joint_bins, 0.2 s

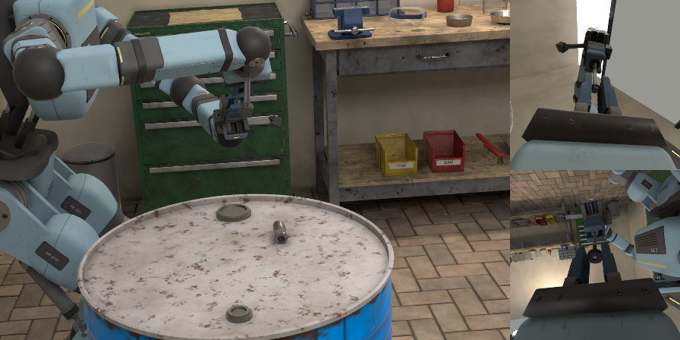R joints 113 77 -112 98 -35 82 96, 515 -445 1130, -13 76 -64, -98 -17 0, 23. L joints 54 -17 -80 62 -136 -39 -83, 505 -375 1073, 13 -76 64, -11 63 77, 14. Torso joints 288. Camera 490 -2130 1559, 2 94 -35, 100 -5 -6

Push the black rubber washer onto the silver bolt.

126 128 128 130 128 125 128 0 128 128 128 128 128 128 128 0 128
